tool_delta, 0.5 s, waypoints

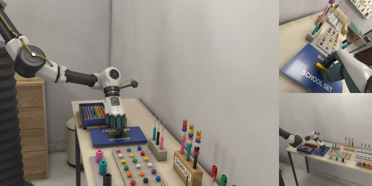R -61 458 963, 0 100 0, 31 0 -95, 7, tips 15 36 124, 23 58 125, 6 58 125, -10 40 63, -21 39 56. Base. Camera 494, 2 29 96, 100 -5 0

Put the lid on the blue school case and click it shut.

R487443440500500459493t502520492i498491497m499489495r500501495l500501497 B500500500
